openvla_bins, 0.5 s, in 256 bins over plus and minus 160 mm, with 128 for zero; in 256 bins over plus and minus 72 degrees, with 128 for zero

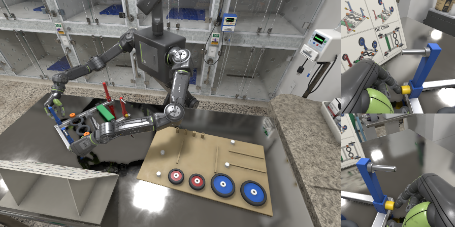R -625 18 971, 45 89 12, -75 45 -48, 12, tips 15 27 124, 15 65 125, 6 44 74, -10 40 66, -21 39 60. L -447 150 838, -53 17 83, 68 -51 53, 13, tips 15 -27 124, 15 -67 126, 7 -43 74, -10 -40 66, -21 -39 59. Base. Camera 725, 1 -73 -69

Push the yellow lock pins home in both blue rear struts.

130 128 128 128 128 128 32 128 128 128 128 129 128 128 128 128 128 128 128 128 128 128 127 128 129 128 128 128 33 128 128 128 129 129 128 128 128 128 128 128 128 128 128 128 128 128 128
